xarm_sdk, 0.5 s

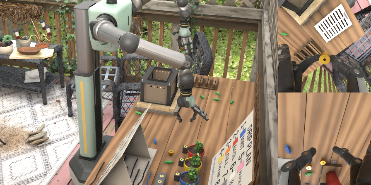R 608 -422 120, 7 2 -100, 96 26 8, 38, tips 0 -29 145, 23 102 130, 0 27 147, -23 103 129. L 463 245 253, 0 -1 -100, -70 72 0, 19, tips 0 20 144, 23 -88 141, 0 -17 146, -23 -78 145. Base. Camera 790 -2002 1113, -23 85 -47, 96 27 2
right.set_servo_cartesian([608.3, -421.7, 120.0, 175.7, 0.0, 105.2])
right.set_gripper_position(257)
right.move_thumb(0.0, -29.2, 145.0)
right.move_index(23.0, 101.7, 130.0)
right.move_middle(0.0, 26.7, 146.6)
right.move_ring(-23.0, 102.9, 128.8)
left.set_servo_cartesian([463.4, 245.0, 253.0, -179.7, -0.3, -135.7])
left.set_gripper_position(127)
left.move_thumb(0.0, 19.6, 144.4)
left.move_index(23.0, -87.7, 140.9)
left.move_middle(0.0, -16.9, 146.2)
left.move_ring(-23.0, -77.6, 144.9)
base.move(0.0, 0.0, 0.0)

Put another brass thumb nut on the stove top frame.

right.set_servo_cartesian([606.5, -425.9, 119.3, 175.5, -0.2, 105.1])
right.move_thumb(0.0, -29.0, 145.2)
right.move_index(23.0, 103.2, 129.4)
right.move_middle(0.0, 26.9, 147.1)
right.move_ring(-23.0, 102.8, 128.9)
left.set_servo_cartesian([461.4, 240.3, 255.2, -179.8, 0.0, -135.7])
left.set_gripper_position(24)
left.move_thumb(0.0, 8.6, 140.4)
left.move_index(23.0, -89.0, 140.3)
left.move_middle(0.0, 0.1, 140.2)
left.move_ring(-23.0, -77.7, 144.8)
base.move(-31.5, -103.7, 5.2)
